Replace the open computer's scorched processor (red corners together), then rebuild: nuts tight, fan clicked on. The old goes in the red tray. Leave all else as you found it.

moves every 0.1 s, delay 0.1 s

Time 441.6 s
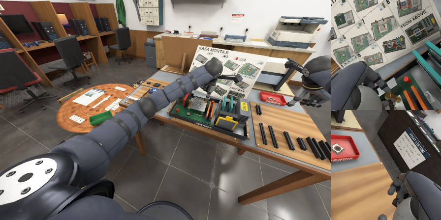C542 R654582345500600500599500515025t517519606i516575608m506544574r490540566l479539560e614540262 L561590376500600502458502409003t516465624i516440626m506455571r490460563l479461557e480572329

hold
hold
Li503514495
Lt498487496
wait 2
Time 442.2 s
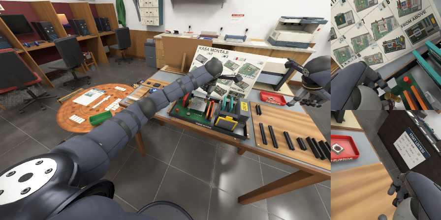C542 R654582345500600500599500515025t517519606i516575608m506544574r490540566l479539560e614540262 L561590376500600502459501409002t515465624i517440626m506455571r490460563l479461557e480572329

Lt501488497i502513496
Lt499494498i501507498
Lt497503499i501499499
Lt496505500i501496500
hold
Lt500503500i499498500
Lt502502500i498499500
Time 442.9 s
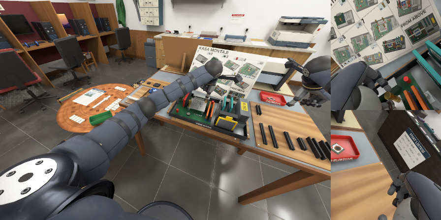C542 R654582345500600500599500515025t517519606i516575608m506544574r490540566l479539560e614540262 L561590376500600502459501409008t512469624i519437626m506455571r490460563l479461557e480572329

hold
Lt499500500i500499500
Lt501500500i498500499m500501503r500500502l500500501
Lm500501504l500500502
Lt502502500i498498500r500500502
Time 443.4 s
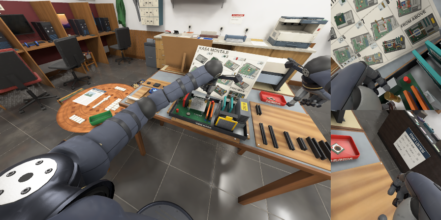C542 R654582345500600500599500515025t517519606i516575608m506544574r490540566l479539560e614540262 L561590376500600502458501409010t514471624i516436625m507456572r490460564l479461558e480572329

L500492500t501503500i499497500
L499481500r500500501l500500501
L490473502
L477471506
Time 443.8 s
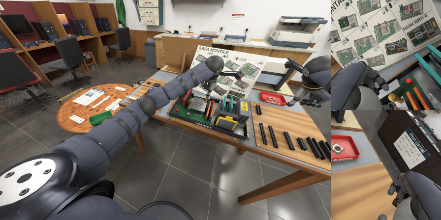C542 R654582345500600500599500515025t517519606i516575608m506544574r490540566l479539560e613540262 L561584376500600502458501409013t515473624i515433625m507456575r490460566l479461559e480570330

L463476511
L454484513
L449492514499500500500
L448497515
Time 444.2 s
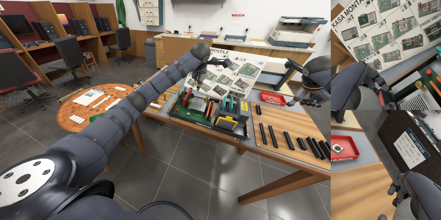C542 R654582345499600500599500515025t517519606i516575608m506544574r490540566l479539560e614540262 L544576381500600502459502409014t515474624i515433625m507456575r490460566l478461560e471568333

L448501515e457506503
L448505515e456505501
L448509514499500500500
L449514514
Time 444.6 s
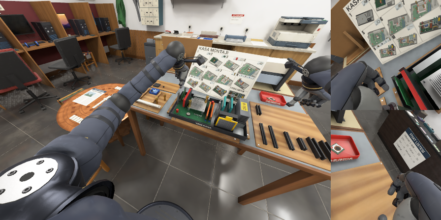C542 R654582345499600500599500515025t517519606i516575608m506544574r490540566l479539560e614540262 L522577387500600501459501409014t515474624i515433625m507456575r490460566l478461560e452571334

L453521513
L458528512
L470530509
L483528505
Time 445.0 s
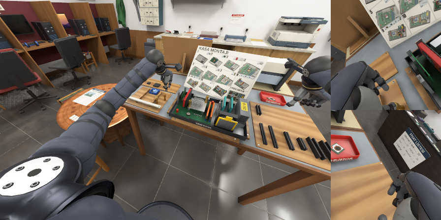C542 R654582345500600500599500515025t517519606i516575608m506544574r490540566l479539560e614540262 L502587393500600501459501409014t515474624i515433625m507456575r490460566l478461560e435576331

L493518502
L498507500
hold
hold
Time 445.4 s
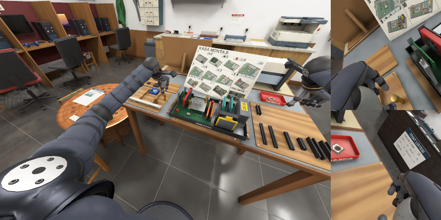C542 R654582345500600500599500515025t517519606i516575608m506544574r490540566l479539560e614540262 L500593393500600500459500409014t515474624i515433625m507456575r490460566l478461560e431580328

L500507500
L501513500499501500500
L500515500
L500512500
